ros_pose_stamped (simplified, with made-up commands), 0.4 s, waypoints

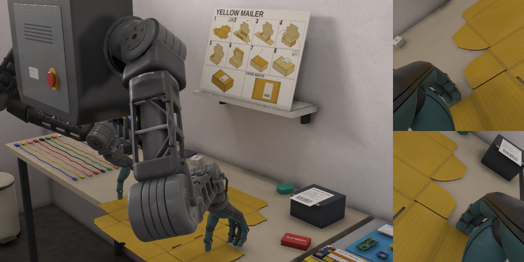R 258 -207 792, -13 8 -99, 99 2 -13, 72, tips 15 4 124, 21 90 126, 4 92 126, -12 92 122. L 262 219 791, -12 -6 -99, -99 0 12, 71, tips 15 -4 125, 21 -88 125, 4 -92 125, -12 -92 122. Base. Camera -525 -1048 1440, 62 73 -29, 76 -65 -1
right_pose: {position: {x: 0.2583, y: -0.2069, z: 0.7922}, orientation: {x: -0.701, y: -0.709, z: 0.018, w: 0.073}}
right_gripper: {position: 0.0717}
right_thumb: {thumb_x: 0.0153, thumb_y: 0.0043, thumb_z: 0.1244}
right_index: {index_x: 0.0211, index_y: 0.0899, index_z: 0.1255}
right_middle: {middle_x: 0.0041, middle_y: 0.0920, middle_z: 0.1256}
right_ring: {ring_x: -0.0124, ring_y: 0.0922, ring_z: 0.1217}
left_pose: {position: {x: 0.2619, y: 0.2185, z: 0.7908}, orientation: {x: 0.708, y: -0.703, z: -0.020, w: 0.063}}
left_gripper: {position: 0.0712}
left_thumb: {thumb_x: 0.0153, thumb_y: -0.0037, thumb_z: 0.1246}
left_index: {index_x: 0.0209, index_y: -0.0882, index_z: 0.1255}
left_middle: {middle_x: 0.0042, middle_y: -0.0918, middle_z: 0.1255}
left_ring: {ring_x: -0.0124, ring_y: -0.0924, ring_z: 0.1216}
base: {forward: 0.0000, left: 0.0000, turn_left: 0.000}

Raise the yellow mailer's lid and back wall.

right_pose: {position: {x: 0.2383, y: -0.1376, z: 0.8022}, orientation: {x: -0.698, y: -0.713, z: 0.016, w: 0.069}}
right_gripper: {position: 0.0524}
right_thumb: {thumb_x: 0.0153, thumb_y: 0.0132, thumb_z: 0.1245}
right_index: {index_x: 0.0211, index_y: 0.0816, index_z: 0.1257}
right_middle: {middle_x: 0.0041, middle_y: 0.0802, middle_z: 0.1256}
right_ring: {ring_x: -0.0124, ring_y: 0.0806, ring_z: 0.1217}
left_pose: {position: {x: 0.3259, y: 0.2167, z: 0.8308}, orientation: {x: 0.668, y: -0.739, z: 0.068, w: 0.050}}
left_gripper: {position: 0.0540}
left_thumb: {thumb_x: 0.0153, thumb_y: -0.0118, thumb_z: 0.1246}
left_index: {index_x: 0.0209, index_y: -0.0814, index_z: 0.1256}
left_middle: {middle_x: 0.0042, middle_y: -0.0814, middle_z: 0.1257}
left_ring: {ring_x: -0.0125, ring_y: -0.0808, ring_z: 0.1216}
base: {forward: 0.0000, left: 0.0003, turn_left: 0.000}
